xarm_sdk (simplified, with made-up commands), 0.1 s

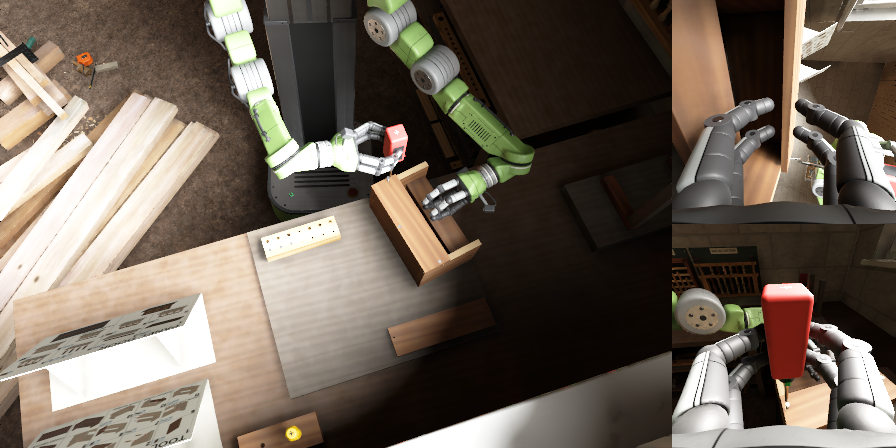R 455 199 1139, -19 97 -16, 98 19 0, 35, tips 18 -23 145, 18 28 147, -18 28 146, -18 -23 144. L 542 310 962, 43 -87 -24, 11 -21 97, 23, tips 18 19 147, 18 -19 146, -18 -19 147, -18 19 146. Base. Camera 1091 74 2208, -38 -1 -92, 2 100 -2
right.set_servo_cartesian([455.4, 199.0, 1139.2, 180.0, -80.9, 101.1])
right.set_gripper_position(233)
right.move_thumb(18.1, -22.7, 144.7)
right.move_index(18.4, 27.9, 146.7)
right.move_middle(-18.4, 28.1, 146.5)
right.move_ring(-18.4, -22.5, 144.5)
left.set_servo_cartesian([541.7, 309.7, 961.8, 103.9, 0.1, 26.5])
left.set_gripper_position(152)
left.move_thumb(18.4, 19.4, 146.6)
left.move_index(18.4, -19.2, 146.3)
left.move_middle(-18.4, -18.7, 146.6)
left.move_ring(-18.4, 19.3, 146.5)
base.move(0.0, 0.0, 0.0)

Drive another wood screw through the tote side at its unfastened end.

right.set_servo_cartesian([455.3, 198.5, 1139.7, 179.9, -80.7, 101.3])
right.set_gripper_position(132)
right.move_thumb(18.8, 14.1, 123.8)
right.move_index(18.4, -26.8, 110.8)
right.move_middle(-18.4, -25.7, 111.6)
right.move_ring(-18.4, 26.3, 112.5)
left.set_servo_cartesian([541.4, 309.5, 962.0, 103.9, 0.1, 26.5])
left.set_gripper_position(153)
left.move_thumb(18.4, 19.3, 146.4)
left.move_index(18.4, -19.9, 146.2)
left.move_middle(-18.4, -19.4, 146.6)
left.move_ring(-18.4, 19.8, 146.4)
base.move(0.0, -0.2, 0.0)
